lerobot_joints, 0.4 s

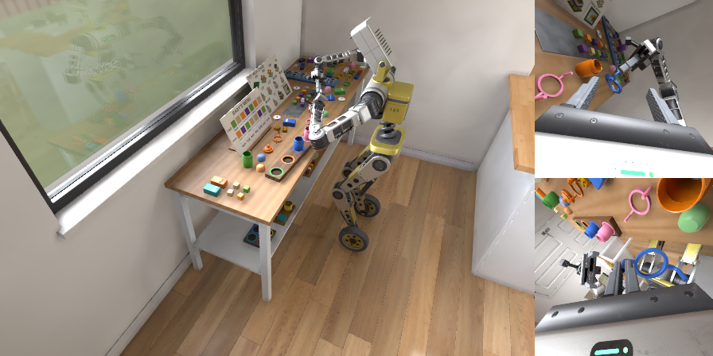R joints 92 53 -101 86 149 -77 31, 428 -149 184, -33 76 -56, -31 -65 -70, 6. L joints 60 55 -78 129 54 -10 74, 390 -9 217, 34 -93 -15, -45 -30 84, 84. Torso joints 388. Base. Camera -176 1770 1196, 34 -67 -66, -90 -44 -2
{"right_j1.pos": 92.0, "right_j2.pos": 52.5, "right_j3.pos": -100.5, "right_j4.pos": 85.9, "right_j5.pos": 148.8, "right_j6.pos": -76.9, "right_j7.pos": 31.1, "right_grip.pos": 6, "left_j1.pos": 60.4, "left_j2.pos": 54.7, "left_j3.pos": -78.1, "left_j4.pos": 129.3, "left_j5.pos": 53.6, "left_j6.pos": -10.0, "left_j7.pos": 74.0, "left_grip.pos": 76, "t1.pos": 388.3, "forward.pos": 0.0, "left.pos": 0.0, "turn_left.pos": 0.0}

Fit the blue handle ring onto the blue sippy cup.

{"right_j1.pos": 71.8, "right_j2.pos": 47.3, "right_j3.pos": -79.0, "right_j4.pos": 77.2, "right_j5.pos": 160.6, "right_j6.pos": -79.8, "right_j7.pos": 32.3, "right_grip.pos": 0, "left_j1.pos": 49.4, "left_j2.pos": 48.8, "left_j3.pos": -75.8, "left_j4.pos": 124.2, "left_j5.pos": 48.2, "left_j6.pos": 0.0, "left_j7.pos": 70.8, "left_grip.pos": 76, "t1.pos": 388.0, "forward.pos": 0.0, "left.pos": 0.0, "turn_left.pos": 0.0}
